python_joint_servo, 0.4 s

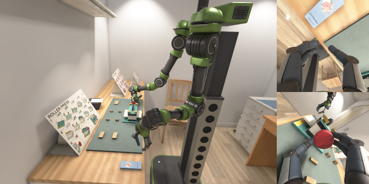R joints 26 15 55 38 -112 -100, 447 -190 924, 2 100 0, 49 -2 87, 44, tips 0 -30 144, 12 31 146, -12 32 146. L joints 38 -14 117 39 -92 107, 363 351 932, 0 0 -100, 76 -65 0, 29, tips 0 23 146, 12 -22 147, -12 -22 147. Torso joints 750. Base. Camera 377 961 1510, 3 -93 -37, -100 -4 3
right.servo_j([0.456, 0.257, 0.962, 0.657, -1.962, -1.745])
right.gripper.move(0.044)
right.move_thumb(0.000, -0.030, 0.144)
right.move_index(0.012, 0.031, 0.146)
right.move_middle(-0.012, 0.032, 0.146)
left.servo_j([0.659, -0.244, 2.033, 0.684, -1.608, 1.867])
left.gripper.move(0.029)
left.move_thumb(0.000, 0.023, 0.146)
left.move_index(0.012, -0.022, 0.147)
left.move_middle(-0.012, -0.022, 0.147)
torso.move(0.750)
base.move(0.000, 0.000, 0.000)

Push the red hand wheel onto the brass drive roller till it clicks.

right.servo_j([0.436, 0.223, 1.007, 0.682, -1.960, -1.717])
right.gripper.move(0.030)
right.move_thumb(0.000, -0.005, 0.136)
right.move_index(0.012, 0.007, 0.139)
right.move_middle(-0.012, 0.008, 0.139)
